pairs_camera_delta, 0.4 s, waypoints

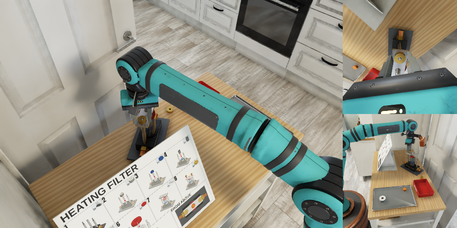R -98 16 926, 0 66 75, -99 11 -10, 38. Camera 893, 0 -66 -75

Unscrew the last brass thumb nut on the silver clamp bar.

position x=+0 y=+0 z=+0 rotation rx=+0.2 ry=+39.7 rz=+44.3
